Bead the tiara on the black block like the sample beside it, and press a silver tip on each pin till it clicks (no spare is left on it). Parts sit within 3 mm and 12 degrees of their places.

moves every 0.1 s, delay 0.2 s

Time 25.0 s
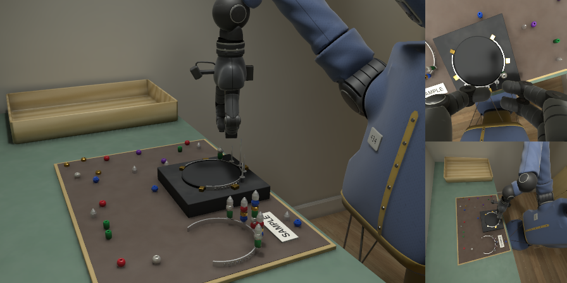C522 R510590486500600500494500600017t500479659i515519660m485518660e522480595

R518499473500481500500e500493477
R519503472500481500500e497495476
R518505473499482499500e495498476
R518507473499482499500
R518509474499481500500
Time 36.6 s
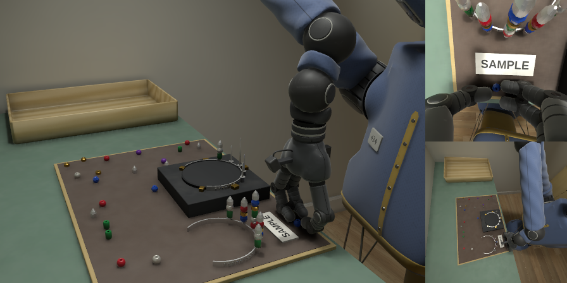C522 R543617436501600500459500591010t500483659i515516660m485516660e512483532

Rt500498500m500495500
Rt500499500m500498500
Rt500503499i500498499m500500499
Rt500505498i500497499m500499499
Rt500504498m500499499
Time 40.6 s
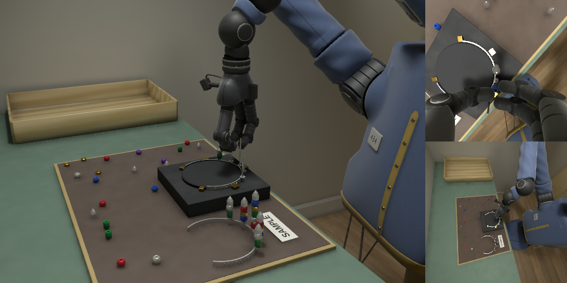C522 R513599486501600500551500586001t500486659i515513660m485507658e516485594

R501515499
R501510500
hold
hold
R501499499
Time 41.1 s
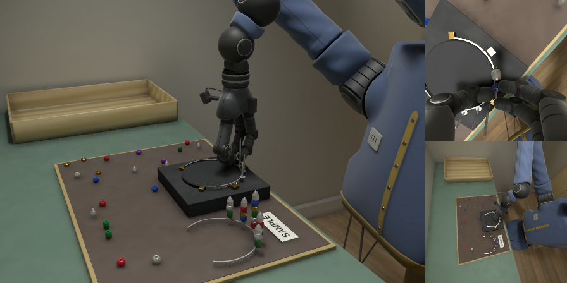C522 R513606486501600500551500586001t500486659i515513660m485507658e512489593

hold
Rt500502499
Rt500501500i500499500
R501500499t500499500i500501500m500501500
R501499499t500498500i500502500m500503500
R502497499t500496500i500503500m500504500
R502489499t500495500i500504500m500505500
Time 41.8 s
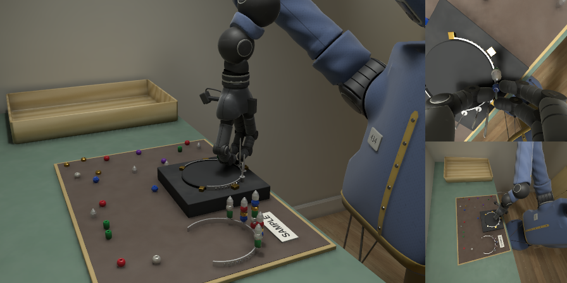C522 R513606486500600499551500586002t500486659i515514661m485507658e512489593

R500479500t500495500i500505500m500509501e512490505
R496466501t500497500i500503500
R491458502501499501500m500506501
R476463505501497501500
R461475509500497500500e509496509
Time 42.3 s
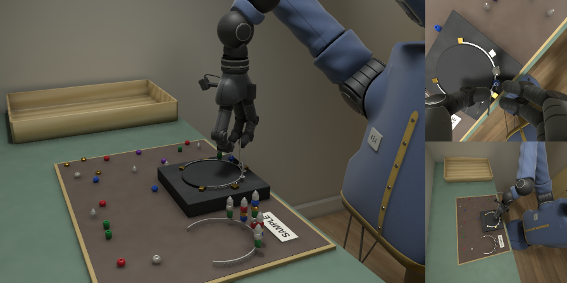C522 R512596487500600499551500586016t500480659i515519661m485517659e516485595

R451487512500497500500e502502507
R449495513500497500500e497504504
R449501513501497501500e493506500
R449504513501497501500e492507498
R449507513501497501500e490509497
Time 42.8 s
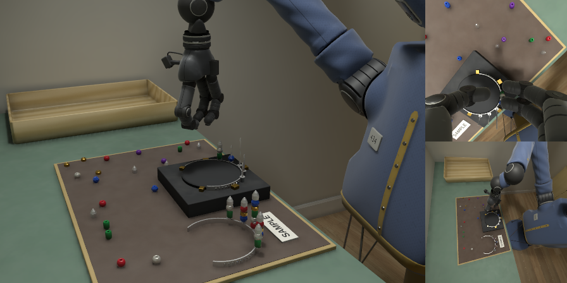C522 R492587492501600499546500589017t500479659i515519661m485519660e520483598

R449509513500497501500e489510496
R449511513500497502500e487510495
R449513512500497502500e486511493
R450515512500497502500e485512491
R451517512501497501500
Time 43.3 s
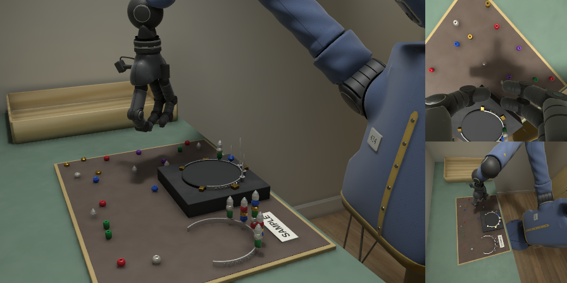C522 R462591500501600499541500591017t500479659i515519661m485519660e515487596

R452518512501497501500
R452520512500497502500
R452522512500497502500
R455524512500497502500e481517486
R463525509500497501500
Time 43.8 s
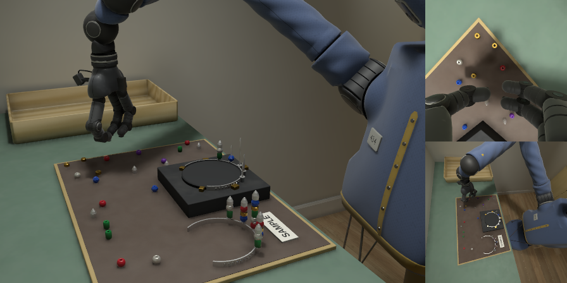C522 R437601506501600499536500593017t500479659i515519661m485519660e507493591

R472524506500497501500
R483520504
R492513501
R499506500
hold
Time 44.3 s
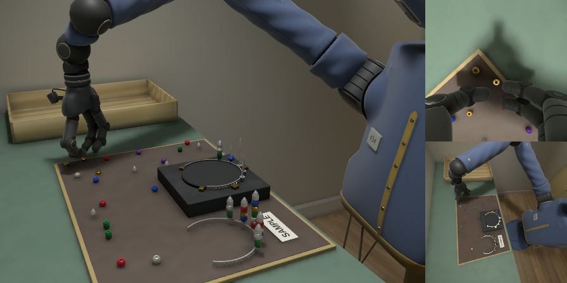C522 R421613510501600500532500595017t500479659i515519661m485519660e499501585

R501499499
hold
R501499499
R501504500
R501509500t500506500i500495500m500496501
R501510499i500494500
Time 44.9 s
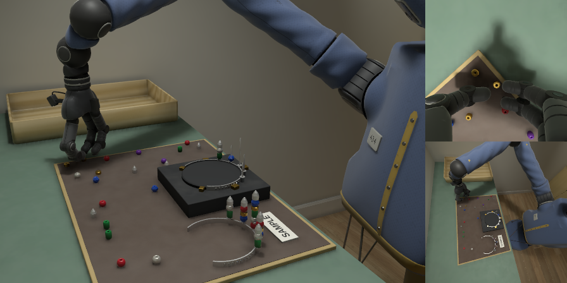C522 R420614510501600500532500595017t500479659i515519661m485519660e499502585

R501507499t500506500i500494499m500495500
Rt500504500i500494500m500494500
Rt500503500i500495500
Rt500498500i500501500m500495500
Rt500499499i500499499m500498499
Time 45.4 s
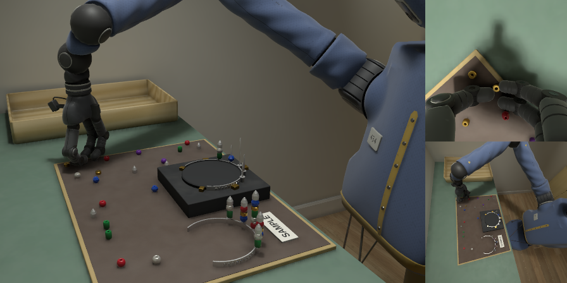C522 R420618510500600500532500595005t500486659i515514660m485514660e498504586

R501502499500499500500t500501499i500497499
Rt500503499m500499499
hold
hold
R503492498
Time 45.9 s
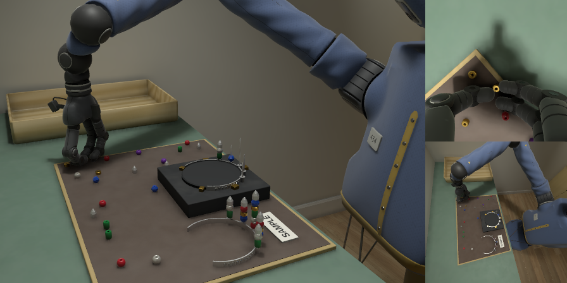C522 R420618510500600500531500595003t500486658i515513660m485510659e498504586

R508484497
R521475494500501500500
R535471491500502500500e515483508
R544471489500502500500
R548476487500503500500
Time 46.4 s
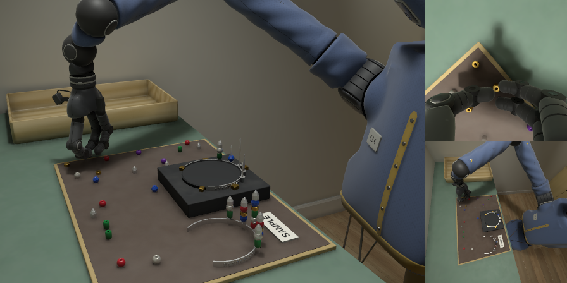C522 R426611509500600500532500595002t500486658i515513660m485510659e500501587

R549481486500503499500
R550483486500503499500
R551484486500503499500e512490508
R552485486500503499500e512489507
R553486486500503499500
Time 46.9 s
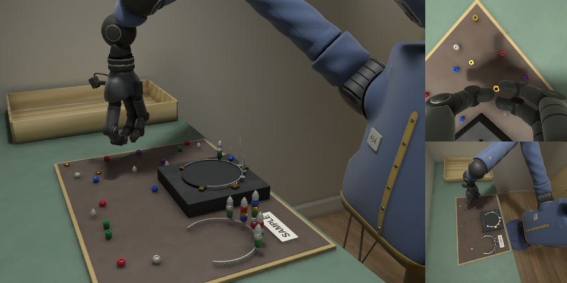C522 R448602503499600499536501593002t500486658i515513660m485510659e509493594

R552487486500504499500
R552489486500504499500
R552490486500503499500e508493501
R552491486500503499500e508492500
R553491485500503498500e506493499
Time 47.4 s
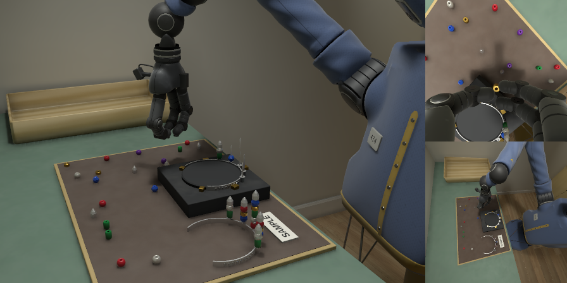C522 R478595495499600500543501590002t500486658i515513660m485510659e515488598

R553493485500503498500e505495498
R552495486500503499500i500496499m500499500e504495497
R546498487500503499500e502497496
R539500489500503499500e499499496
R526504493e497502497
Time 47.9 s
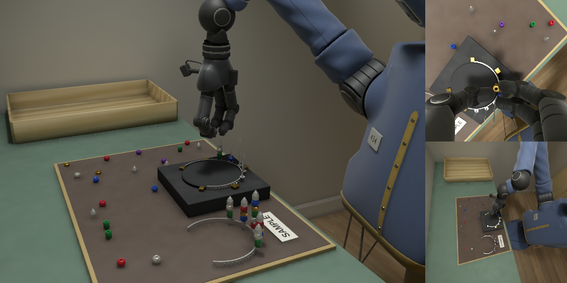C522 R504591489499600500548501588002t500486659i515513660m485509659e519483597

R515505495500501498500e496503499
R507503497e496504501
hold
hold
R501499499
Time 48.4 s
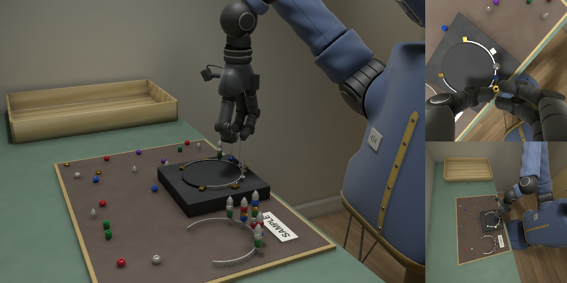C522 R514593486500600500550500587002t500486659i515512660m485509659e519482594

R501500499
R500503500
R499506500
R500507500
R501506500
R501506500
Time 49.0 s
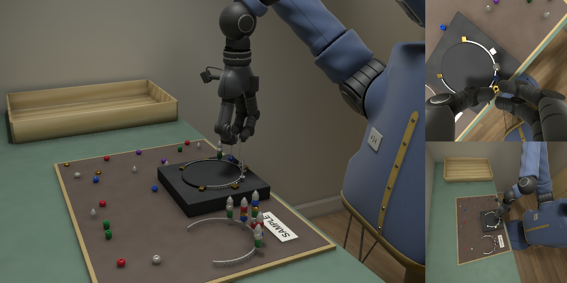C522 R513595486501600500550500587002t500486659i515512660m485509659e518483594

R501506499
R501509499
R501512500
R501512500
R501509499
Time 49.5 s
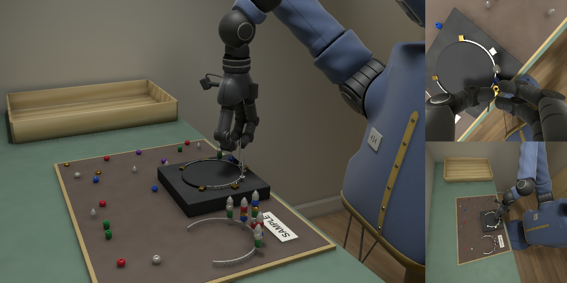C522 R513599486501600500550500587002t500486659i515512660m485509659e516485594

R501505499
hold
hold
hold
Rt500501499i500498499
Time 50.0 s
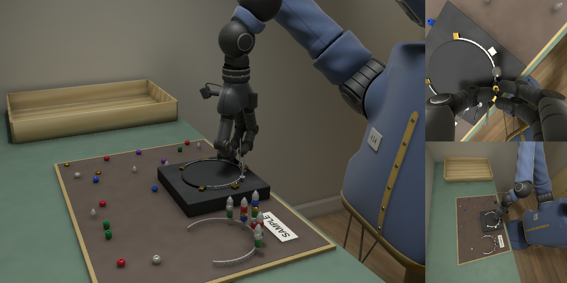C522 R513603486501600500550500587002t500486659i515512660m485509659e513487593

R501500499t500500501i500499500
R501499499t500498500i500502500m500502500
R501497499t500497500i500503500m500503500e503498502
R501489500t500496500i500504500m500505500
R500480500t500495500i500505500m500508501
R494469501
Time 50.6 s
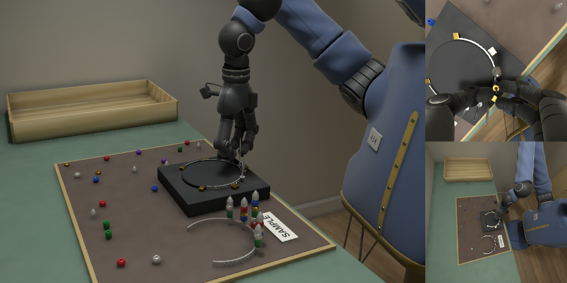C522 R513603486501600500550500587004t500485659i515514661m485510659e514487593

R485463504
R472469508m500502500e513492511
R460480512e507496509
R453492514m500501500e500503507
R451499515i500500499e495507505
